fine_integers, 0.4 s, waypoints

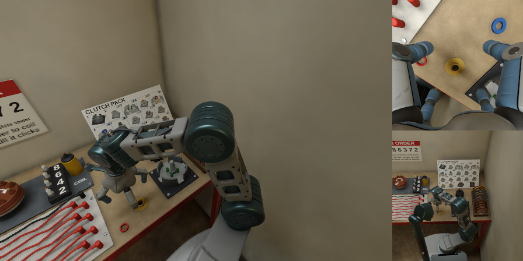R 445 65 978, 18 -2 -98, -7 -100 0, 117, tips 0 -67 157, 69 0 158, 0 69 158, -69 0 158. Base. Camera 4 107 1568, 57 -51 -64, -66 -75 0
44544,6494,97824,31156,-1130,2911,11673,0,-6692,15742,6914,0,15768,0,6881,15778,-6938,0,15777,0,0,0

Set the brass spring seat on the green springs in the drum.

43575,5188,96401,31353,-1034,1762,8373,0,-4800,15743,5078,0,15765,0,5091,15774,-5248,0,15773,-1,0,2
